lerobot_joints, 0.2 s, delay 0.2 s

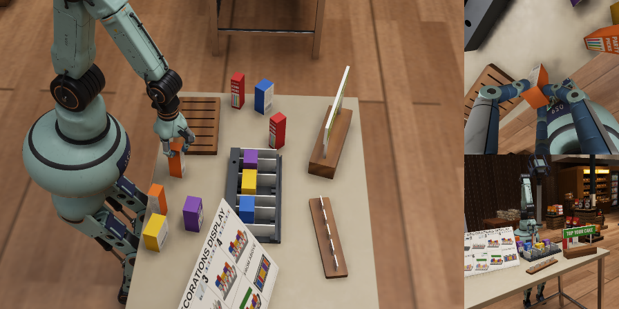R joints 20 -1 142 5 31 140, 252 -93 118, 0 0 -100, -96 -28 0, 31, tips 0 -30 146, 9 5 145, -26 16 146. Torso joints 281. Base. Camera 537 -1206 1389, -7 65 -75, 100 7 -2
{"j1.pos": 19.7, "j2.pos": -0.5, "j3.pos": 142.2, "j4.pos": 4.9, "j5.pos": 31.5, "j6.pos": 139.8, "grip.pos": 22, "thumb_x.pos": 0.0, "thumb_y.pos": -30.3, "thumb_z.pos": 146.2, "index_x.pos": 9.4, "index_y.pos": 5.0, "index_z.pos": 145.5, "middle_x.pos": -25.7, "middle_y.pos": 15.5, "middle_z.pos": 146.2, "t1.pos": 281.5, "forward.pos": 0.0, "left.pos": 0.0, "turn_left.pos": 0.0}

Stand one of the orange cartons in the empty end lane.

{"j1.pos": 19.5, "j2.pos": -1.7, "j3.pos": 141.8, "j4.pos": 4.6, "j5.pos": 33.2, "j6.pos": 140.2, "grip.pos": 11, "thumb_x.pos": 0.0, "thumb_y.pos": -23.7, "thumb_z.pos": 144.4, "index_x.pos": 3.1, "index_y.pos": 1.6, "index_z.pos": 142.1, "middle_x.pos": -17.6, "middle_y.pos": 10.1, "middle_z.pos": 143.7, "t1.pos": 281.5, "forward.pos": 0.0, "left.pos": 0.0, "turn_left.pos": 0.0}
